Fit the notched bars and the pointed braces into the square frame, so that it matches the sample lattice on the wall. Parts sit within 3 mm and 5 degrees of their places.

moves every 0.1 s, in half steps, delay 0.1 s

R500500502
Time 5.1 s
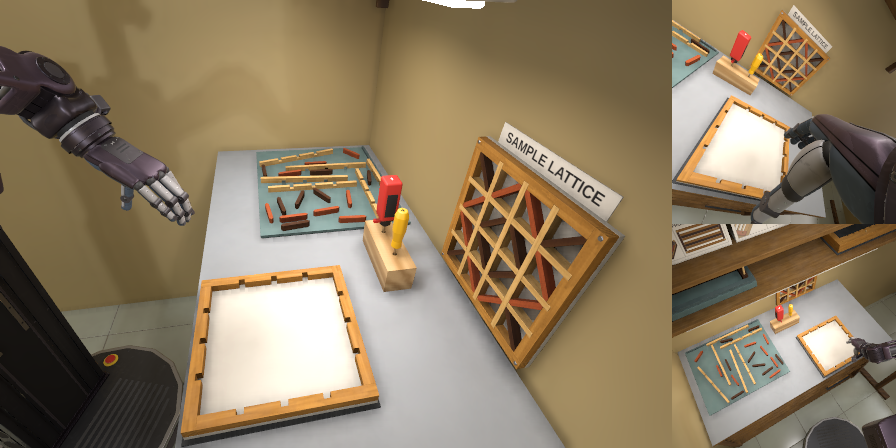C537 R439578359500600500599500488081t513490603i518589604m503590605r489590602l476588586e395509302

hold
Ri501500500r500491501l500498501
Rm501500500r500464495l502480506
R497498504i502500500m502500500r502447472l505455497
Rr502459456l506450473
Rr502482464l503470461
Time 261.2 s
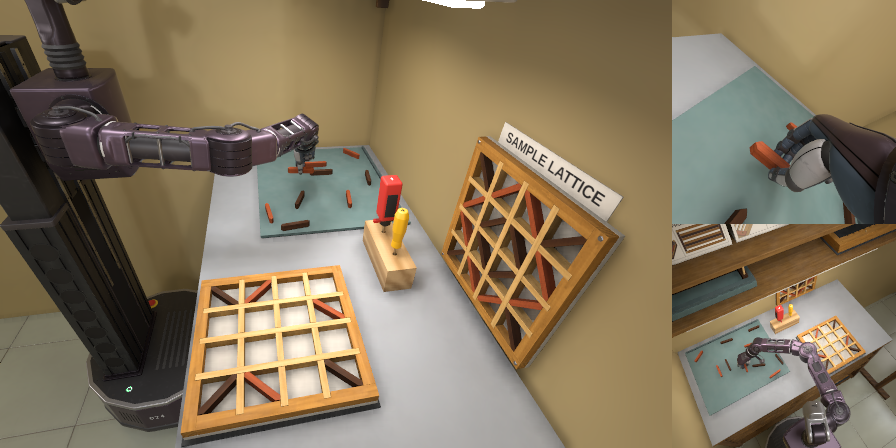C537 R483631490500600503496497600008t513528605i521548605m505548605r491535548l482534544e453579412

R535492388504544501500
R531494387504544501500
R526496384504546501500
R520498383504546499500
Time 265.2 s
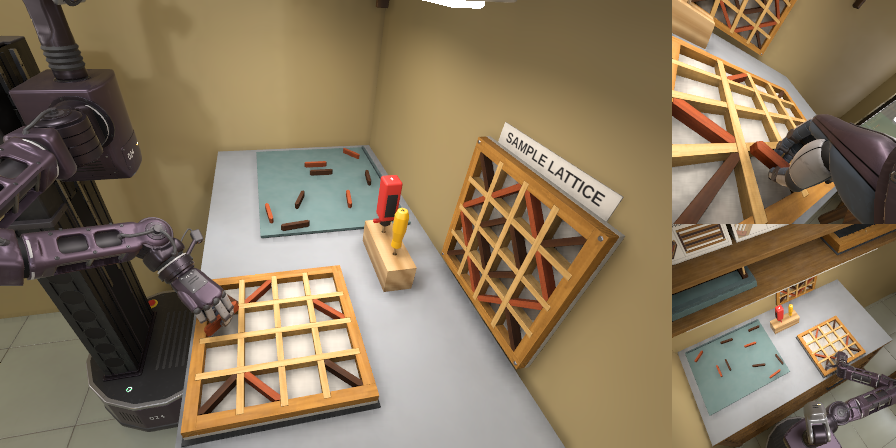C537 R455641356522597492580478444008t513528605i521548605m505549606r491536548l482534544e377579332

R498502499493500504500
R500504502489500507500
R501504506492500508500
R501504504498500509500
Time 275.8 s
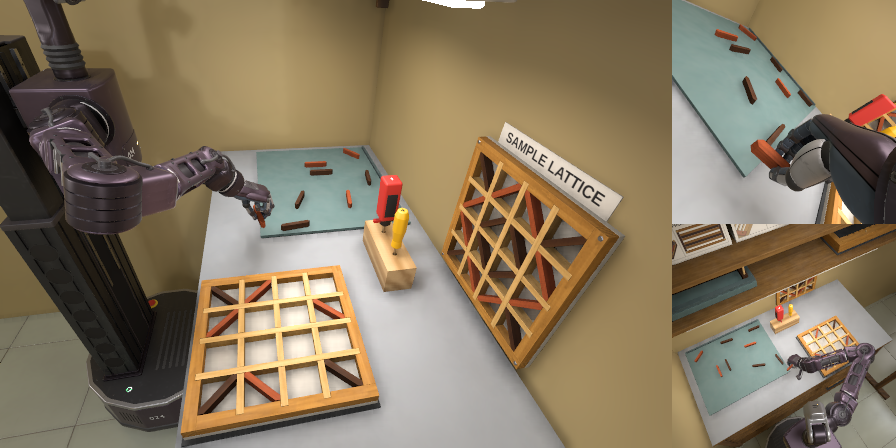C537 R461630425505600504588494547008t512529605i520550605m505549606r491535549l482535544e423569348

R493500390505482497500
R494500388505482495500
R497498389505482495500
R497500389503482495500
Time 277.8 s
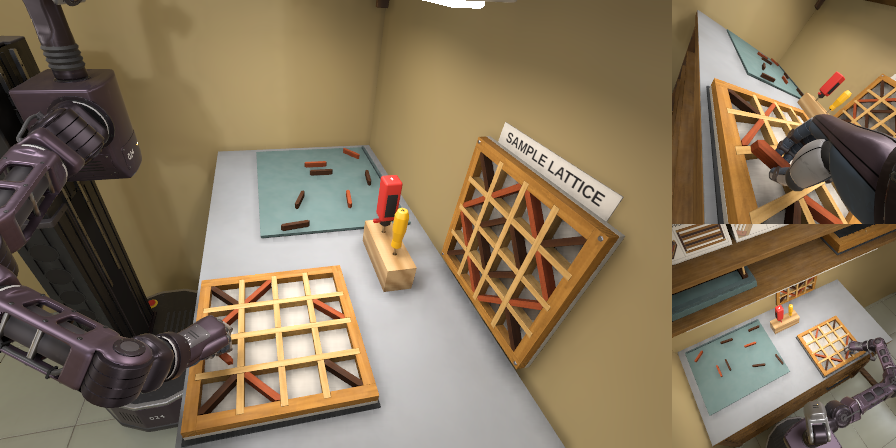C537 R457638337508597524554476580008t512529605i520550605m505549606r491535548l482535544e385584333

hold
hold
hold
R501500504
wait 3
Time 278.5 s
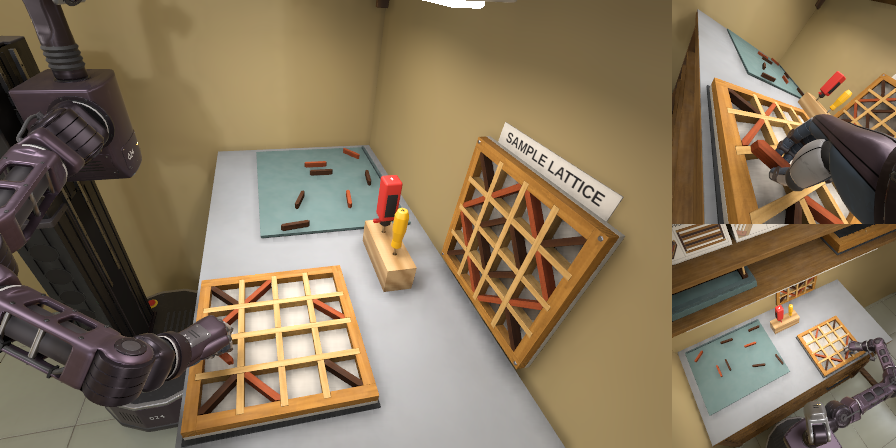C537 R457638338508597523554476580008t512529605i520550605m505549606r491535548l482535544e385584333

R499498502500500498500
R499502502501498496500
R499508502503498495500e504494501
R501510504502498493500
R499512504
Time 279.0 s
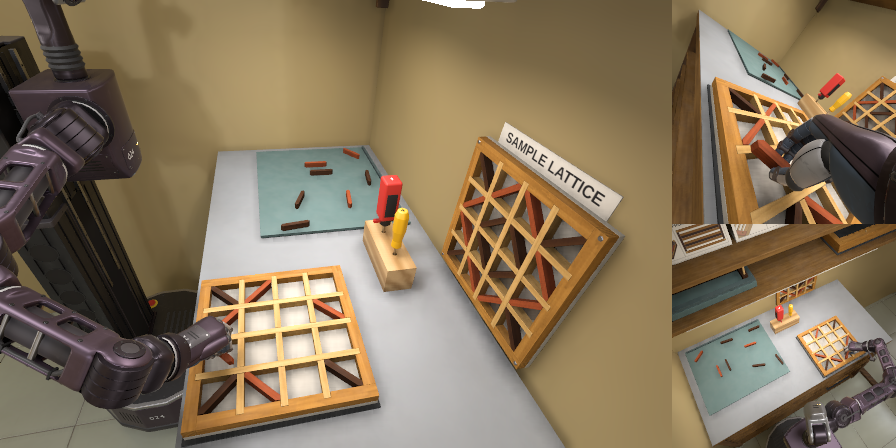C537 R457639338510596524553474581008t512529605i520550605m505549606r491535548l482535544e385584333

R499510504501498496500
R499506502
R502504501500500498500
R506500499497500497500
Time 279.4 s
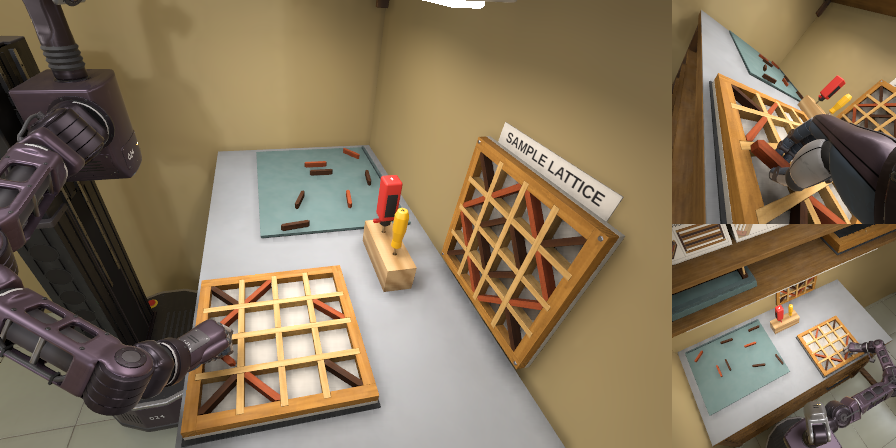C537 R457641338513596525552472581008t512529605i520550605m505549606r491535548l482535544e386584333

R504502501494500493500
R499504504491500490500
R497504503490500494500
R496502501490500501500t499508497
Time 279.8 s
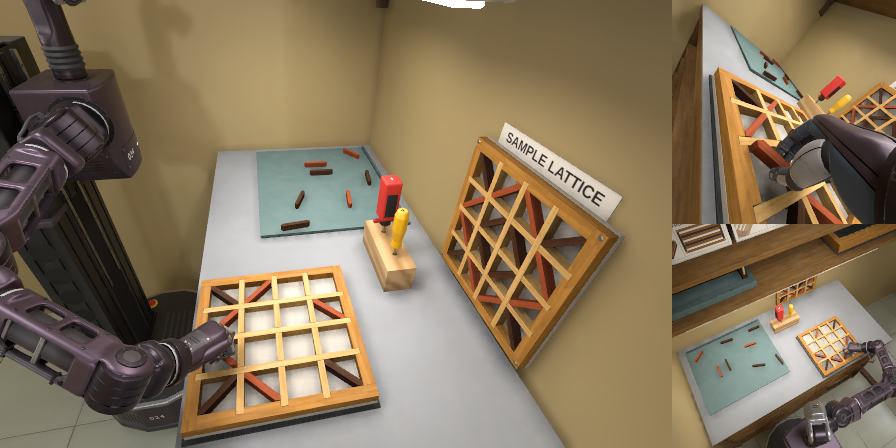C537 R458642338516596522550473582008t512529605i520550605m505549606r491535548l482535544e385585333

R501500504485500508500
R502502508479500514500
R504502509475500517500
R504502507477500516500
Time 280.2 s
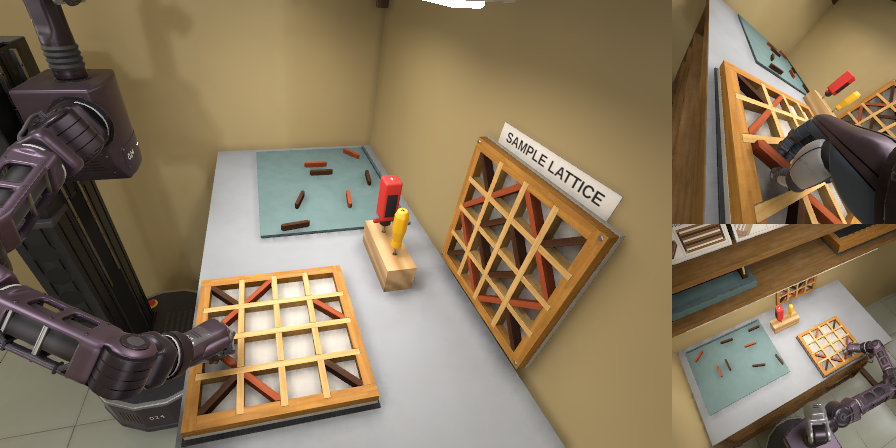C537 R458643338513598512551483584008t511529604i520550605m505549606r491535548l482535544e384584333

R501504506484500510500
R499508504
R499510504
R499512502
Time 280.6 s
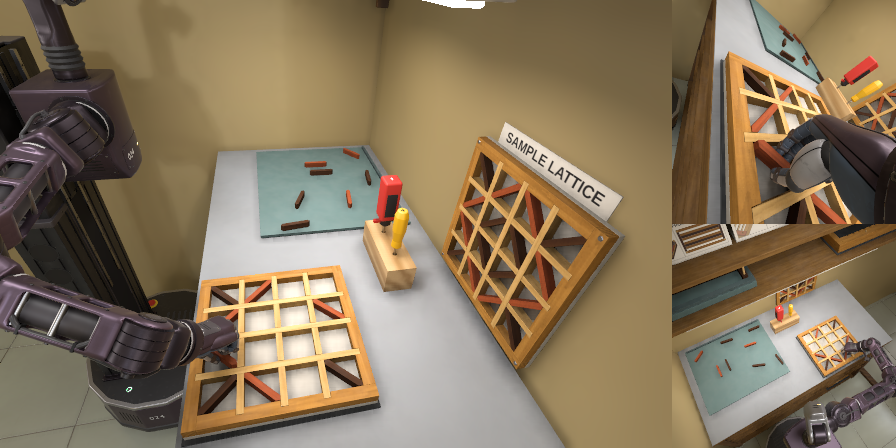C537 R458644338505600501552496585008t511529604i520550605m505549606r491535548l482535544e385582333

R499510502
R499506502
hold
hold
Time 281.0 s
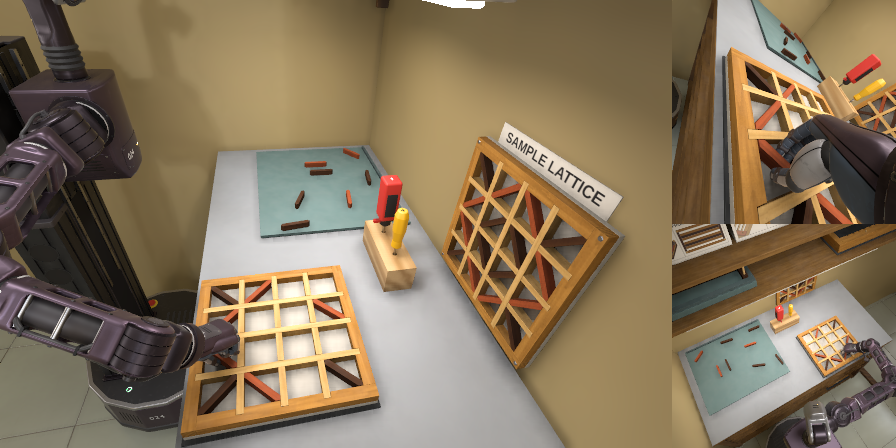C537 R458646338505600501552496585008t511529604i520550605m505549606r491535548l482535544e386582333

Rt501507498
Rt500503499i500498499m500498499
Rt500499500i500501500m500501500
Rt500498500i500503500m500503500
Rt500496500i500505500m500505500
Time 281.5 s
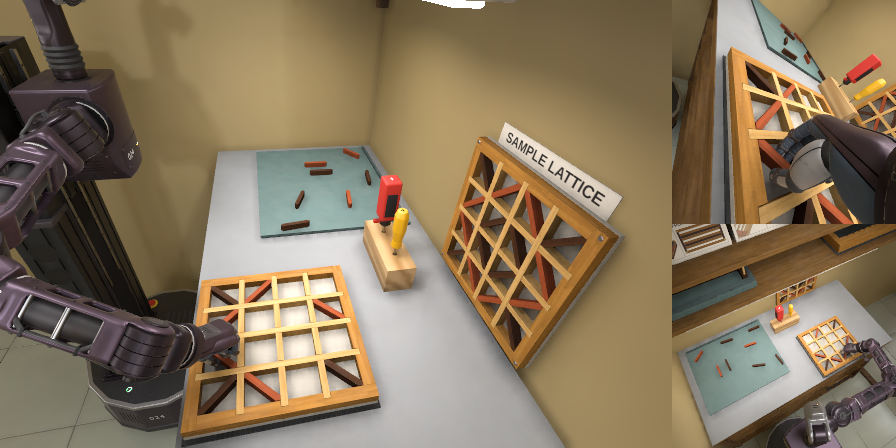C537 R458646338505600501552496585010t512528604i520550605m505550606r491535548l482535544e386582333

Rt500496500
Rt500498500m500504500r500500502l500500501
Rt501499500m500502500r500500503
Rr500500503l501498503
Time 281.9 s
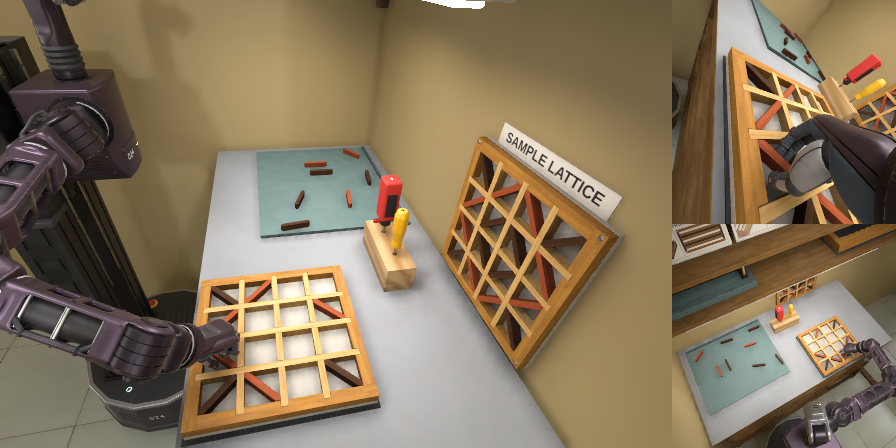C537 R458646338505600501552496585018t511524604i520555605m505555606r491535549l482535544e386582333

Rr500500503l500499503
hold
R501498504r500500502l500500502
R501496504m500499499
R501488504
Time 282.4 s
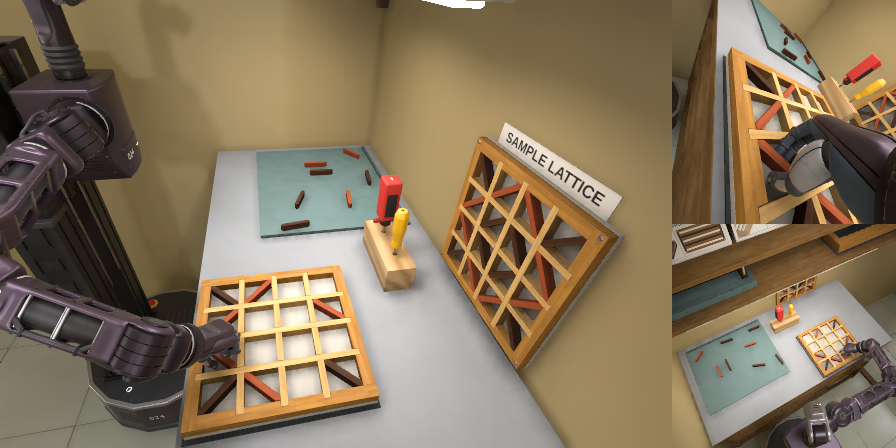C537 R458646338505600501552496585019t512524604i520555605m505556606r491535553l482534548e386582333

R500476502r500499501l500500501
R501460510500502500500
R502448522500506500500
R507448552499514502500r500499501
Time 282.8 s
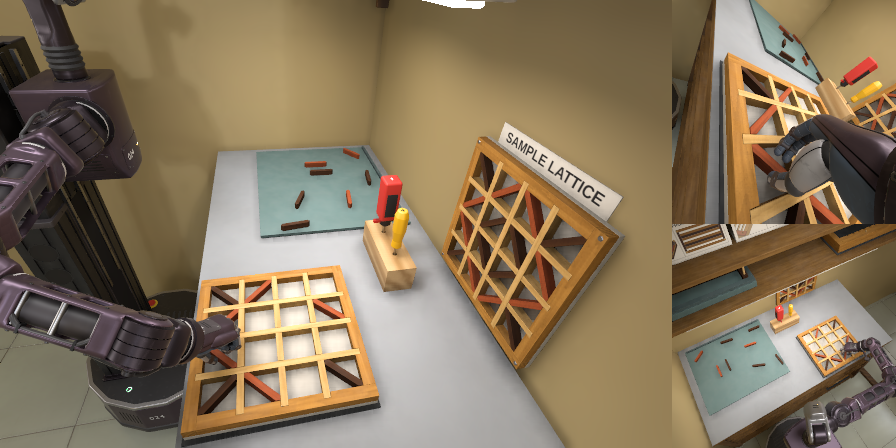C537 R458642339505600501552496585019t512524604i520555605m505555605r492534555l482533549e384582333

R515456585499522502500
R519470609500526502500
R521480616500528500500
R522488618500530500500
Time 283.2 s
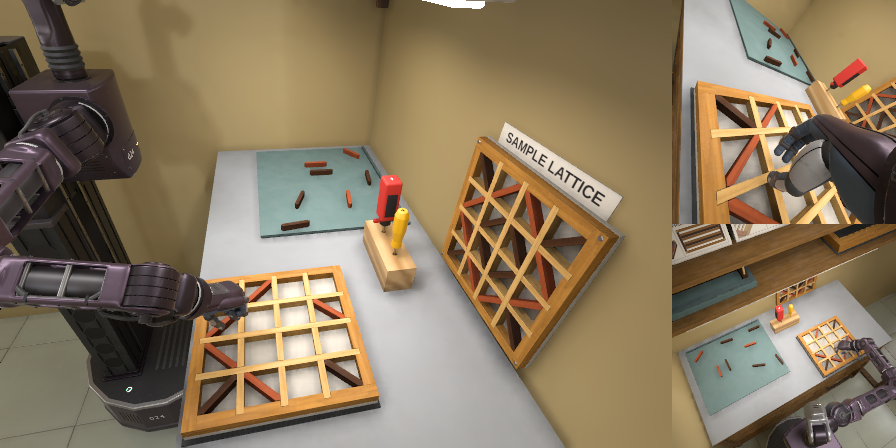C537 R461633353504600500563497578019t512524604i520555605m505555605r492533556l482533550e381581332

R521492616502530501500
R520494619502530501500
R520496619502530501500
R522498618502530501500
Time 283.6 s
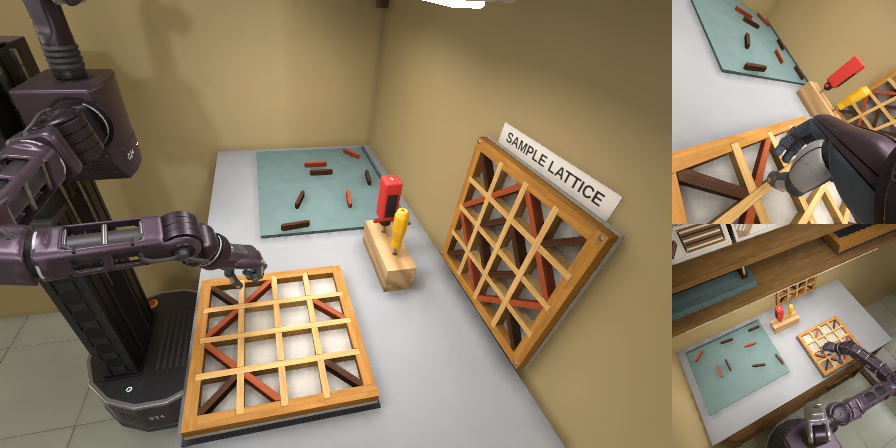C537 R465631375503600499577498564019t512524604i520555605m505555605r492533556l482533550e387578333

R521500616502530501500
R521500616500530500500
R522500618500532500500
R522500618502532500500
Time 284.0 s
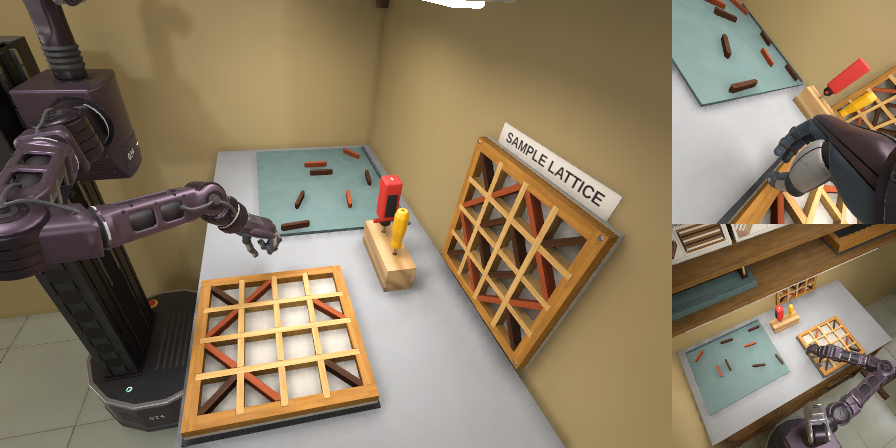C537 R469631398502600499588499547019t512524604i520555605m505555605r492533556l482533550e405575337

R522498618502532501500e617476579
R521498616500530502500e617476594
R521498616500530500500e607484603
R518500617502530500500e596492616
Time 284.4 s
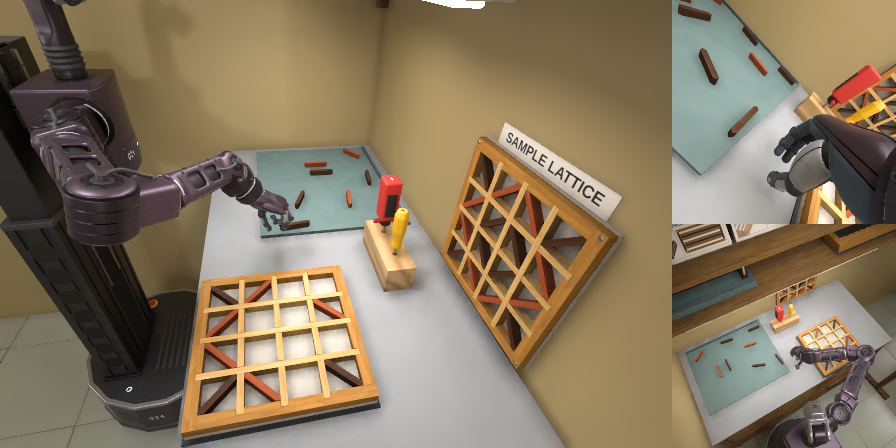C537 R474631421501600499596499528019t512524604i520555605m505555605r492533556l482533550e428571353

R519500617502530500500e586472629
R519500617500530502500e573454642
R520502619500530502500e558444656
R518506613500528500500e538450656
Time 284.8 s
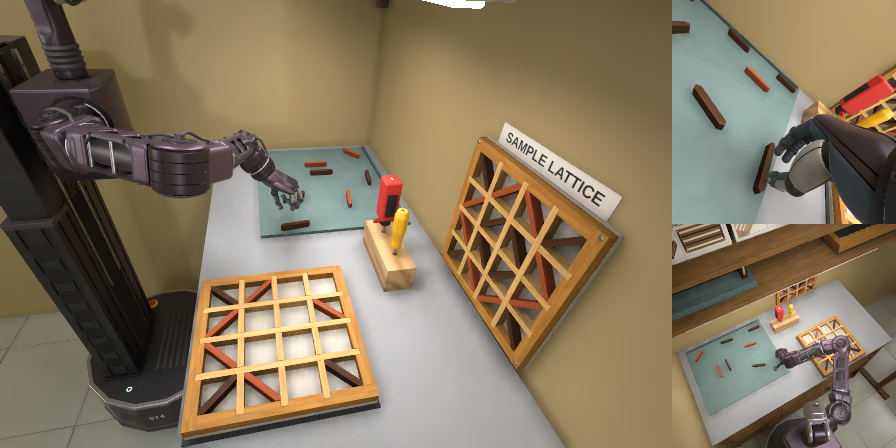C537 R478631444500600499600500508019t512524604i520555605m505555605r492533556l482533550e446566378

R517502609502528500500e520452652
R514506595502524500500e507468632
R513508581502520500500e500490607
R508512556500514500500
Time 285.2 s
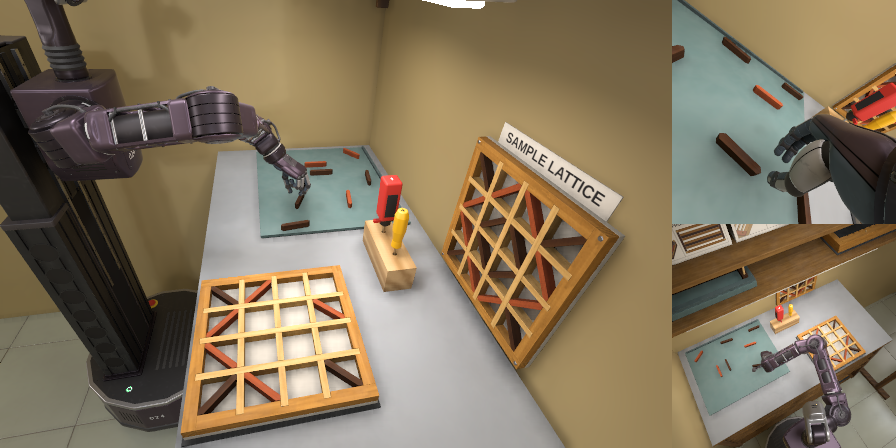C537 R481633463499600500600501491019t512524604i520555605m505555605r492533556l482533550e451558407

R503514534500508500500
R500510515
hold
R498500500
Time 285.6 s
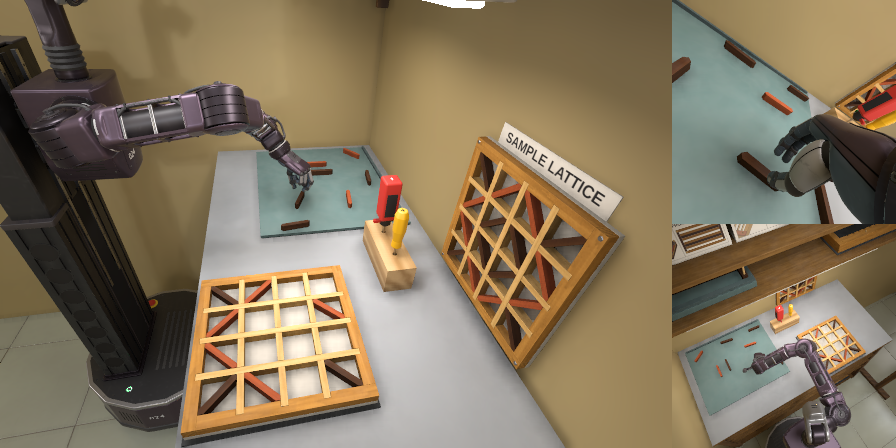C537 R483635473499600500598501482019t512524604i520555605m505555605r492533556l482533550e451560418

hold
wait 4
R498498499
hold
hold
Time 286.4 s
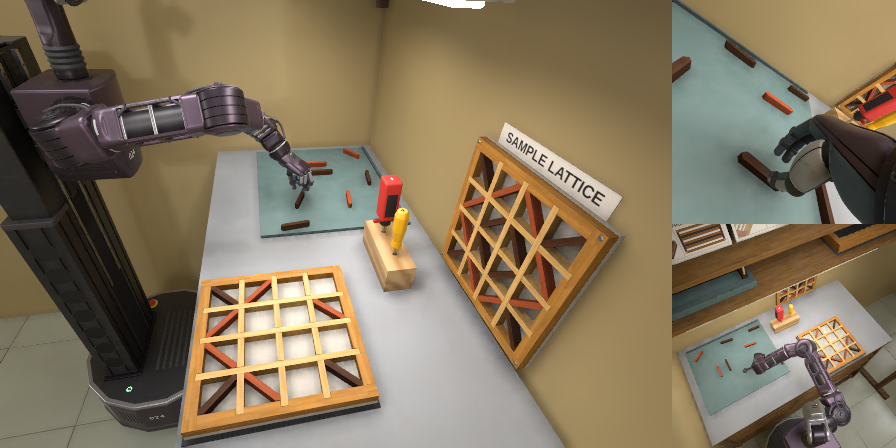C537 R483636473499600500598501482019t512524604i520555605m505555605r492533556l482533550e451560417

hold
R499512502500502498500
R499524502
R497534503
R498536500
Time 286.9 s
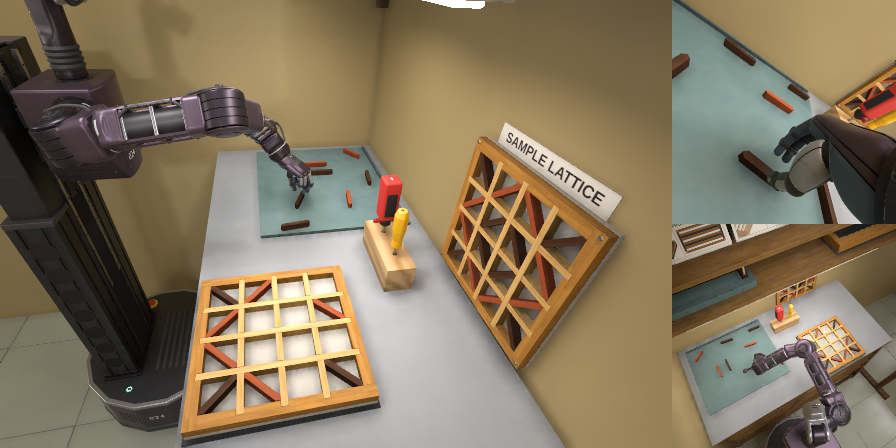C537 R483638473500600500598500481019t512524604i520555605m505555605r492533556l482533550e452561418

R498534500
R498528500
R497518503
R497512503
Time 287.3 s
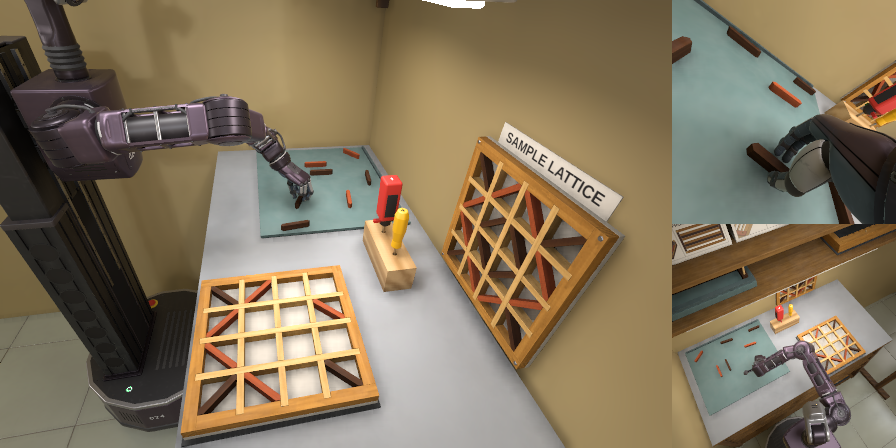C537 R483645473500600500598500481019t512524604i520555605m505555605r492533556l482533550e452566419

R498506500
R498502500
hold
hold
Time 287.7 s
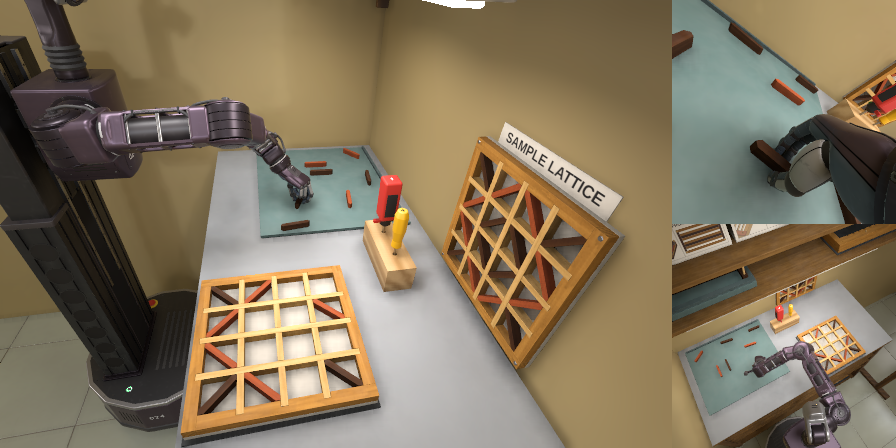C537 R483646473500600500598500481019t512524604i520555605m505555605r492533556l482533550e452568419

Rt500505500i500495500m500496500
hold
Rt500505500i500495500m500496500
Rt500504500i500495500m500496500
Rt500499500i500499500m500495500
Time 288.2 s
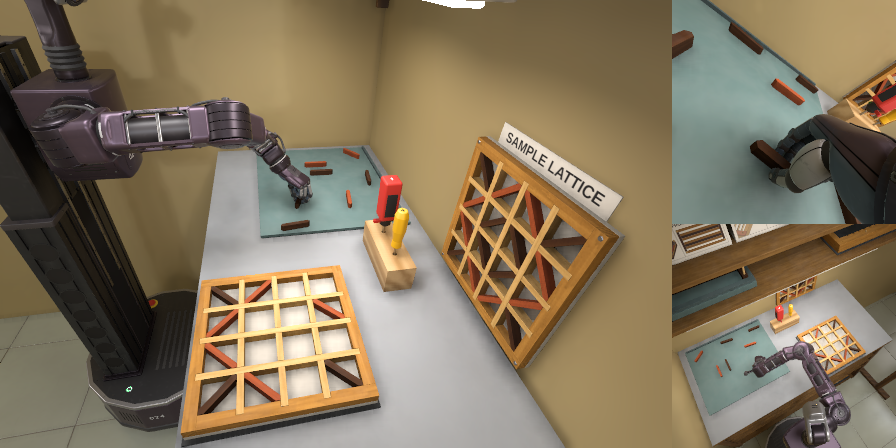C537 R483646473500600500598500481011t512528605i520551605m505551605r492533556l482533550e452568419

Rt501503499i499498499m500499499
Rt501509497i499497498m500498498r500500498l501500499
Rm500499499l501500498
Ri500496499m500498499r500500497
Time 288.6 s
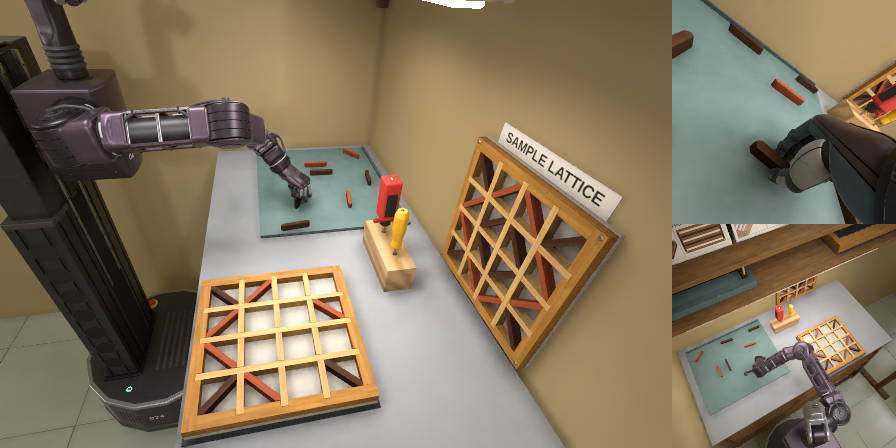C537 R483646473500600500598500481009t513528604i520549605m505550605r492533555l482533549e452568419

Rm500497499l500500498
Rr500500498l500500498
Ri499496499r500500498
R498496500r500500498l500500498e499492504
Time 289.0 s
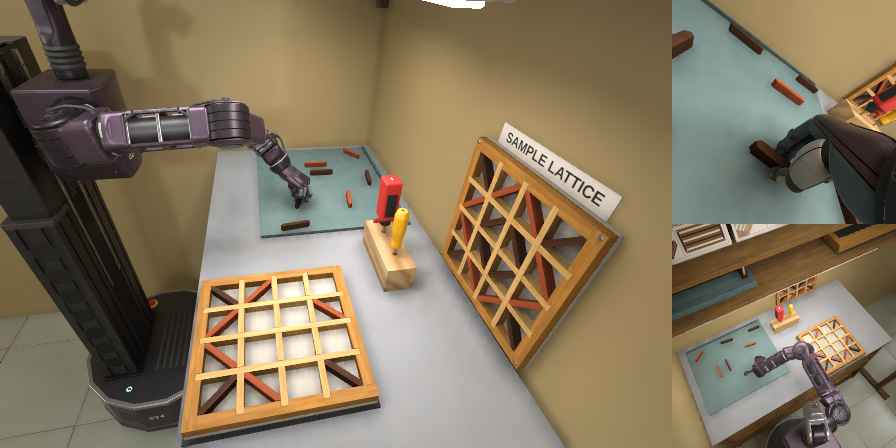C537 R483646473500600500598500481008t513529604i520549605m506550605r492533552l482533547e452568419

R498486500
R498472500
R502454493500498498500r500501498l500501499
R508442482500494498500
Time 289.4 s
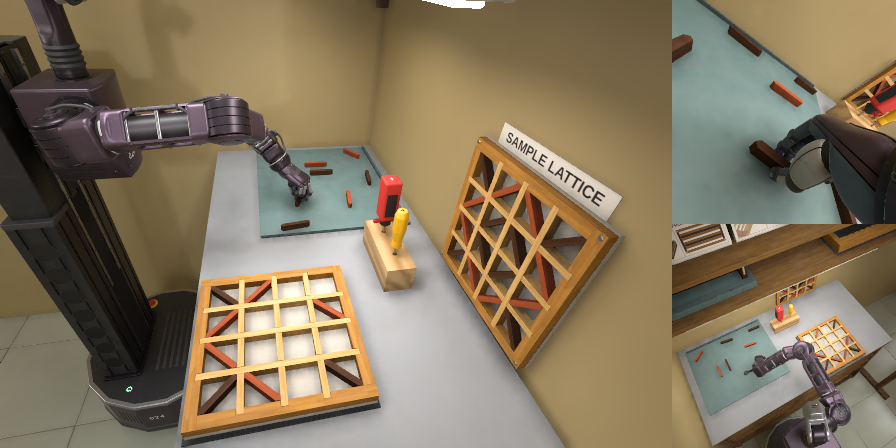C537 R483644473500600500598500481008t513529604i520549606m506550605r492533550l482533545e452565419

R521440453500486498500
R533450426501480496500e493460409
R539464403501476496500
R536476398501474496500r500501499e483494378
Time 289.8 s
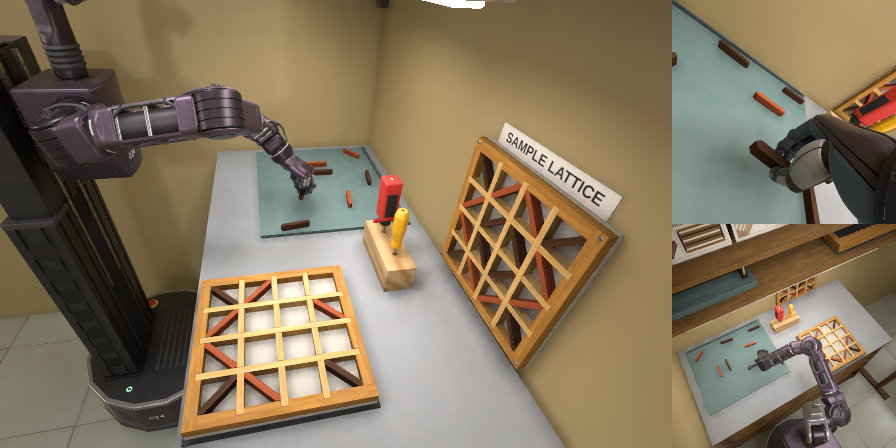C537 R487633465502600500599498489008t513529604i520549606m506550605r492534549l482534544e451558408

R533484397501474496500e478516372
R529490394500474494500e469530370
R524494391502474493500
R517498390502474493500e447528381
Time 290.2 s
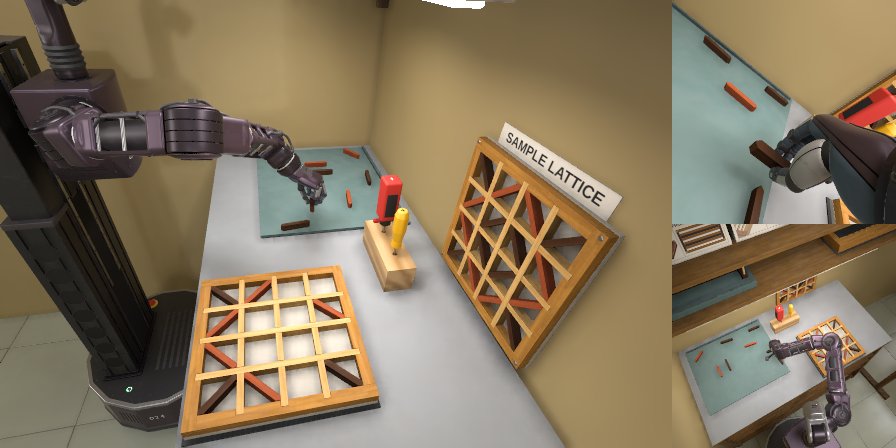C537 R495630444505600502600495507008t513529604i520549606m506550605r492535548l482535544e447559383

R513498389503474495500e439528390
R509498388503472495500
R504498387503472495500e430524411
R500500386503474495500e425528418
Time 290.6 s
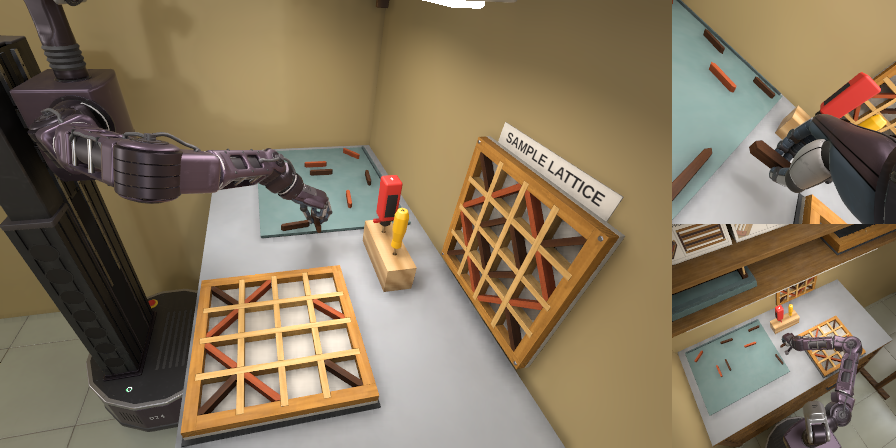C537 R498630422508600505596491525008t513529604i520549606m506550605r492535548l482535544e436564361

R494500388503474495500e424528427
R490498389503472495500e426526438
R484498390503472495500e428530446
R480500388503472495500e431530456
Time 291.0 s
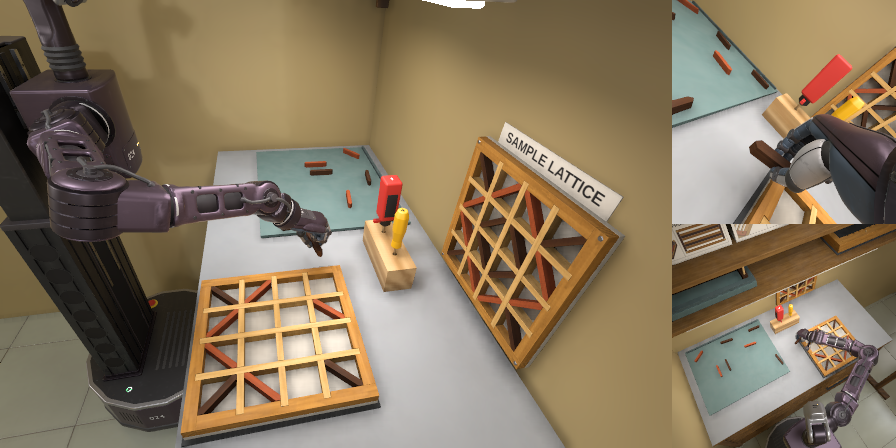C537 R497630400510599509590487542008t513529604i520549606m506550605r492535548l482535544e421569347

R474500391503472495500e439522464
R468500392503472495500
R464500398503472497500
R460502399505472497500
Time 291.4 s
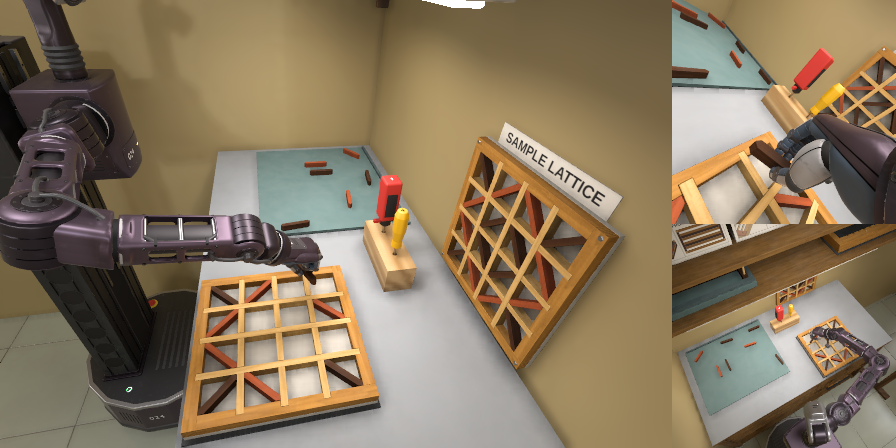C537 R493630377511598513580483557008t513529604i520549606m506550605r492535548l482535544e409574339

R456502400505470495500
R452504401505470495500
R449510406505472497500
R449516414504474499500
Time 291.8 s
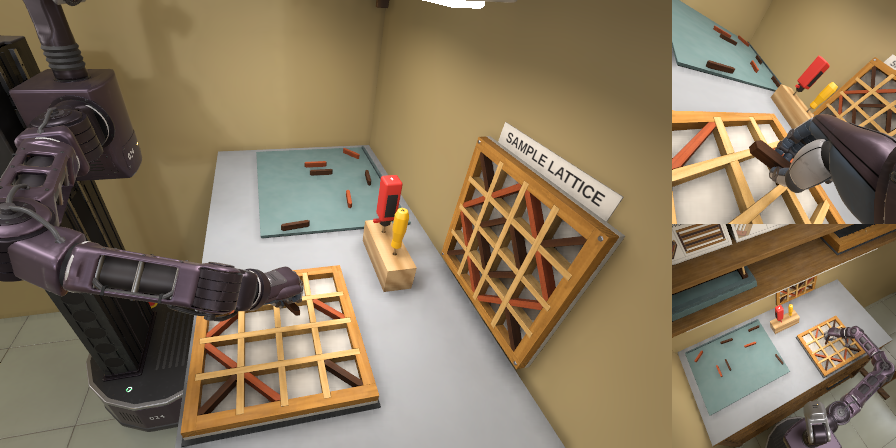C537 R484631357511598519567479571008t513529604i520549606m506550605r492535548l482535544e402576337

R456524433502478500500
R465530451502484500500
R480530476
R492524492
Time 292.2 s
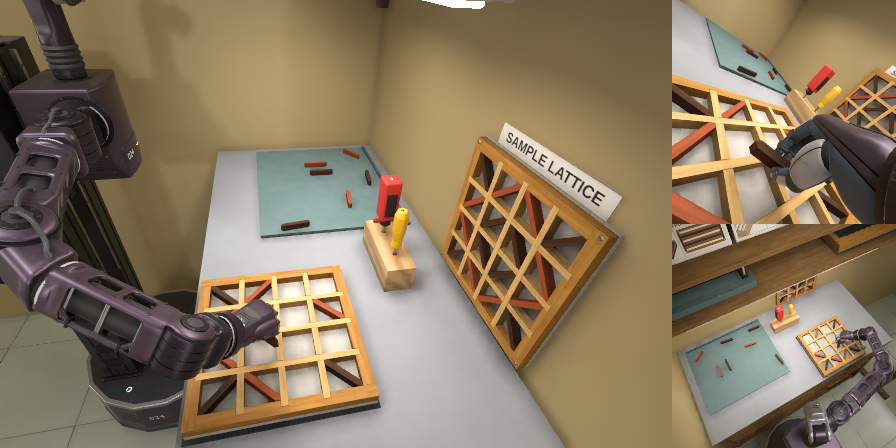C537 R476635342509597523556475579008t513529604i520549606m506550605r492535548l482535544e403577337

R498514500
hold
R499500504498498500500
hold
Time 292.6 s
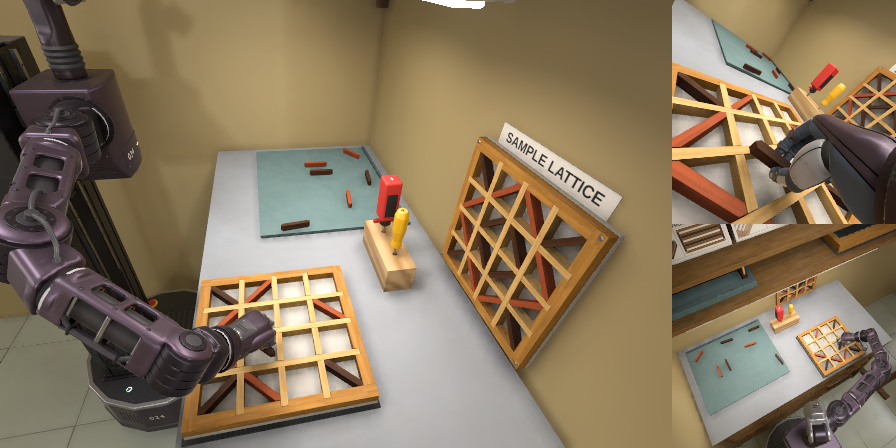C537 R475638341509597524555475580008t513529604i520549606m506550605r492535548l482535544e405578338

hold
R499502502502502500500
R499506502504502501500
R500510502506502500500
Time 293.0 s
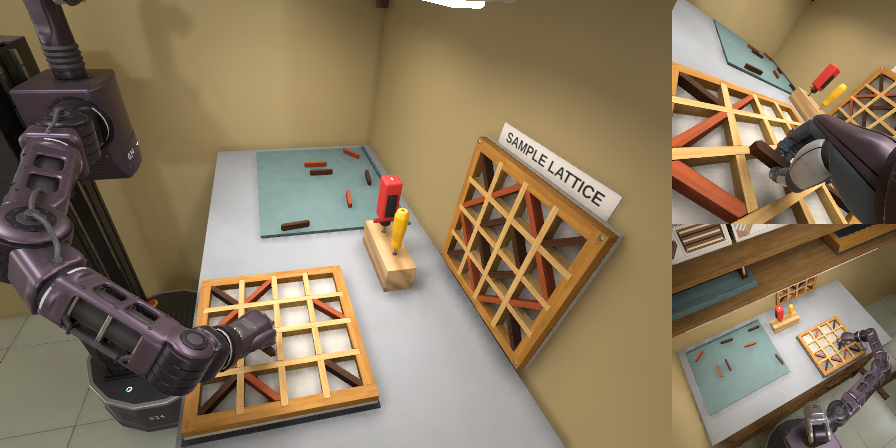C537 R475638341509597524555475580008t513529604i520549606m506550605r492535548l482535544e405578338

R501510504508504500500t501506498m499496498r500501500
R500512502508504500500
R498510500
R500506502
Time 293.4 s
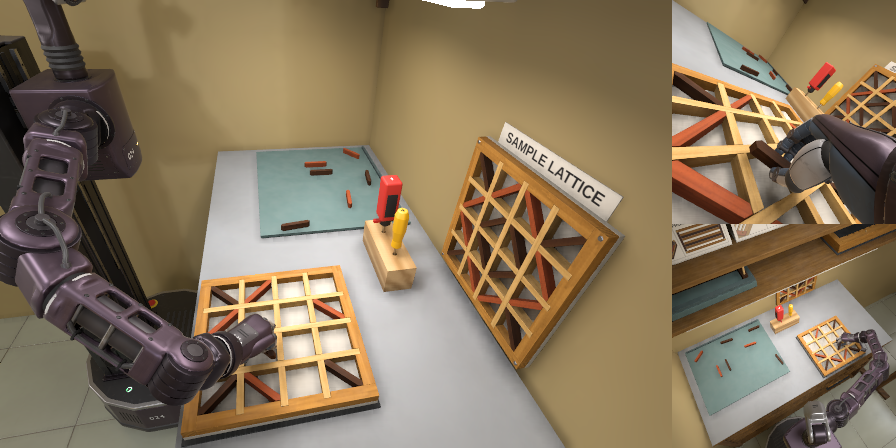C537 R475641341509595528557472577008t513529604i520549605m505550605r492536548l482535544e406581338

R502502501497500497500
R504502501497500495500
R500504502494500491500
R499504502492500492500
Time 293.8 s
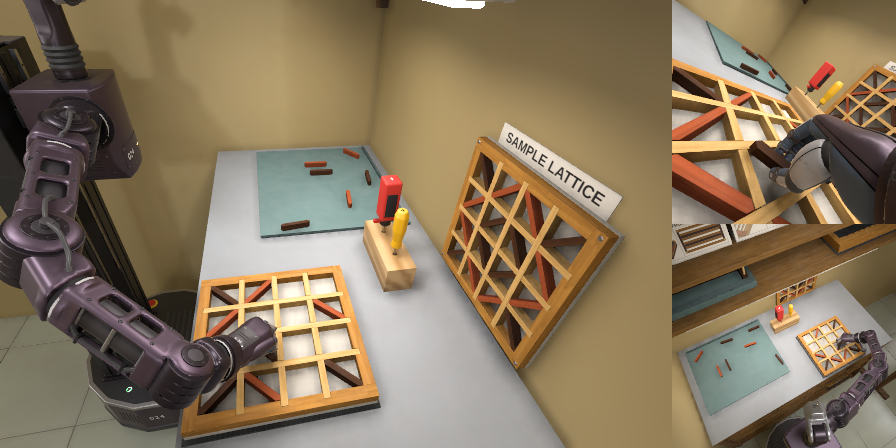C537 R476642341511595528556471577008t513528604i520549605m505550605r492536548l482535544e407582339

R496502501491500496500
R498500500488500503500
R499500504484500510500
R502502508477500514500
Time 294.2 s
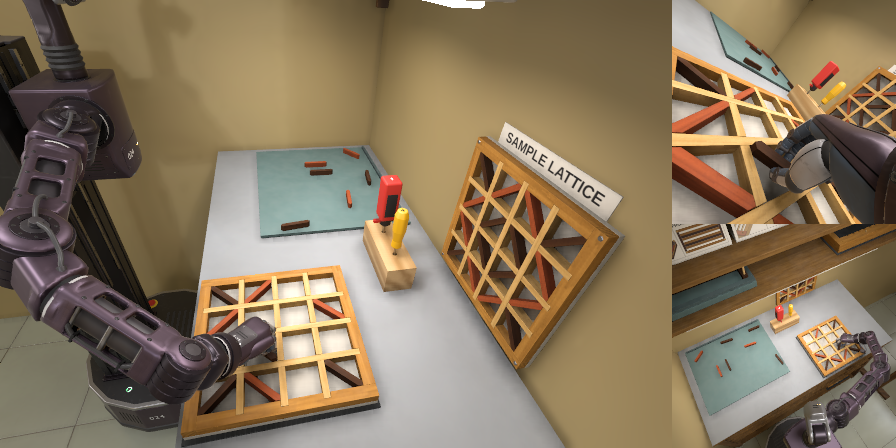C537 R475643341513597522555474579008t512529604i520549605m505550605r492536548l482535544e404581338

R502502508475500517500
R502502508479500514500
R501504506487500507500
R499508504
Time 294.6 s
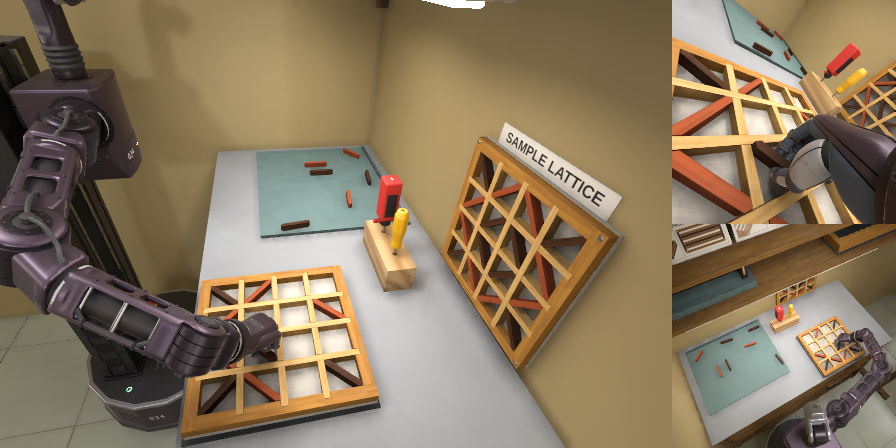C537 R476643341503600507557492582008t512529604i520549605m505550605r492536548l482535544e404580338

R499512502
R499512502
R499510502
hold
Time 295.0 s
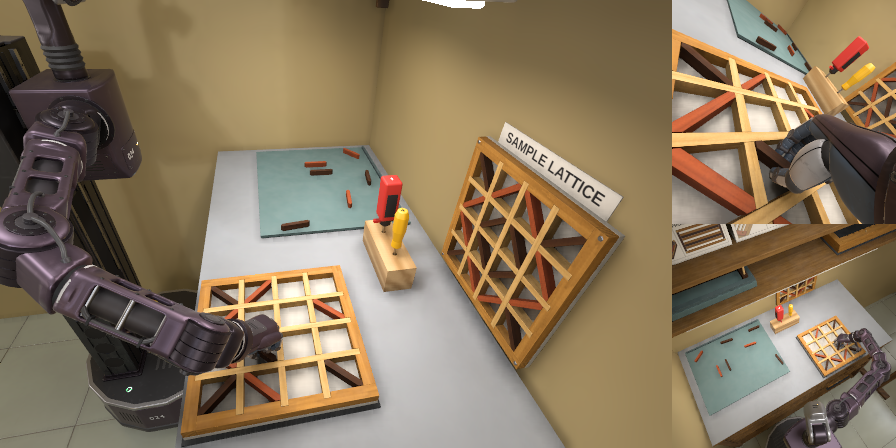C537 R476646342502600505557494582008t513529604i520549605m505550605r492536548l482535544e405580338

hold
Rt500505499m500498499
Rt500502500i500499500m500499500
Rt500499500i500501500m500501500
